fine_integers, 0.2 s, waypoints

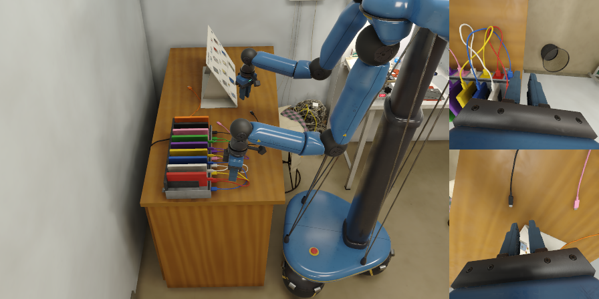R 521 -289 858, 8 -5 -100, 62 79 1, 21. L 467 294 905, 12 2 -99, -11 99 1, 18. Base. Camera 291 1222 1915, 16 -71 -68, -98 -20 -1
52102,-28891,85808,9944,28815,-296,2076,46721,29400,90500,-1727,30180,215,1778,0,0,0

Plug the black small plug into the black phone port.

50419,-29609,85079,12119,28170,-481,2076,46725,29399,90498,-1727,30179,213,1778,1,15,2
